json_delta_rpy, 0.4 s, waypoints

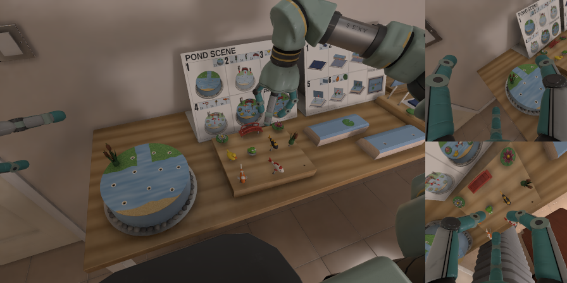R 478 -320 189, 0 0 -100, -94 -34 0, 44, tips 0 -30 147, 26 15 147, -26 15 146. L 468 204 308, 76 -46 -46, -36 -89 28, 142, tips 0 82 147, 71 -41 147, -71 -41 147. Base. Head -19 46. Camera 101 -26 552, 65 -22 -72, -32 -95 0

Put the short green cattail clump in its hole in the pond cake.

{"right": {"position": {"x": -10.9, "y": -98.4, "z": -44.0}, "rotation": {"roll": -0.1, "pitch": 0.1, "yaw": 0.0}, "thumb": {"thumb_x": 0.0, "thumb_y": -0.1, "thumb_z": 0.0}, "index": {"index_x": 0.2, "index_y": 0.0, "index_z": 0.0}, "middle": {"middle_x": -0.9, "middle_y": 0.1, "middle_z": -0.1}}, "left": {"position": {"x": 0.1, "y": -0.3, "z": 0.0}}, "base": {"forward": 0.0, "left": 0.1, "turn_left": 0.0}}
